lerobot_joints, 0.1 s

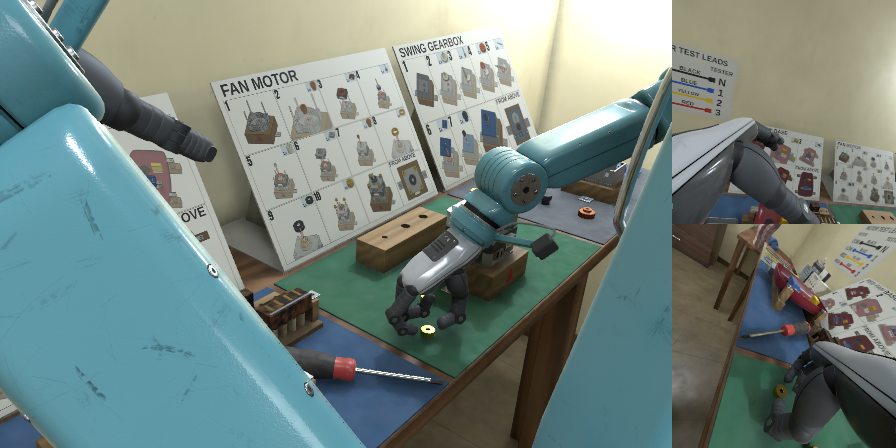R joints 42 30 -83 88 47 -35 0, 385 -47 5, -1 0 -100, 46 89 -1, 15, tips 17 25 106, 17 68 108, 6 43 74. L joints -2 23 50 129 82 -86 33, 357 351 372, 32 -80 -50, -95 -30 -13, 96, tips 15 12 123, 21 -106 124, 4 -106 125. Torso joints 475. Base. Camera 6 528 484, 62 -65 -43, -72 -69 2
{"right_j1.pos": 42.3, "right_j2.pos": 29.8, "right_j3.pos": -82.6, "right_j4.pos": 88.1, "right_j5.pos": 46.9, "right_j6.pos": -35.2, "right_j7.pos": 0.1, "right_grip.pos": 16, "right_thumb_x.pos": 16.9, "right_thumb_y.pos": 25.4, "right_thumb_z.pos": 106.1, "right_index_x.pos": 17.5, "right_index_y.pos": 68.0, "right_index_z.pos": 107.7, "right_middle_x.pos": 5.8, "right_middle_y.pos": 43.4, "right_middle_z.pos": 73.8, "left_j1.pos": -2.5, "left_j2.pos": 23.2, "left_j3.pos": 50.2, "left_j4.pos": 129.2, "left_j5.pos": 82.4, "left_j6.pos": -85.9, "left_j7.pos": 32.7, "left_grip.pos": 100, "left_thumb_x.pos": 15.1, "left_thumb_y.pos": 11.9, "left_thumb_z.pos": 123.1, "left_index_x.pos": 21.2, "left_index_y.pos": -105.6, "left_index_z.pos": 124.3, "left_middle_x.pos": 4.1, "left_middle_y.pos": -106.1, "left_middle_z.pos": 125.3, "t1.pos": 475.4, "forward.pos": 0.0, "left.pos": 0.0, "turn_left.pos": 0.0}

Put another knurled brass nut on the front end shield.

{"right_j1.pos": 41.9, "right_j2.pos": 29.1, "right_j3.pos": -82.9, "right_j4.pos": 86.4, "right_j5.pos": 47.1, "right_j6.pos": -34.0, "right_j7.pos": -0.7, "right_grip.pos": 16, "right_thumb_x.pos": 16.8, "right_thumb_y.pos": 25.3, "right_thumb_z.pos": 106.1, "right_index_x.pos": 17.4, "right_index_y.pos": 68.2, "right_index_z.pos": 107.8, "right_middle_x.pos": 5.8, "right_middle_y.pos": 43.4, "right_middle_z.pos": 73.9, "left_j1.pos": -2.5, "left_j2.pos": 23.2, "left_j3.pos": 50.1, "left_j4.pos": 129.1, "left_j5.pos": 82.4, "left_j6.pos": -85.9, "left_j7.pos": 32.7, "left_grip.pos": 100, "left_thumb_x.pos": 15.1, "left_thumb_y.pos": 11.9, "left_thumb_z.pos": 123.1, "left_index_x.pos": 21.2, "left_index_y.pos": -105.6, "left_index_z.pos": 124.3, "left_middle_x.pos": 4.1, "left_middle_y.pos": -106.1, "left_middle_z.pos": 125.3, "t1.pos": 475.5, "forward.pos": 0.1, "left.pos": -0.1, "turn_left.pos": 0.0}
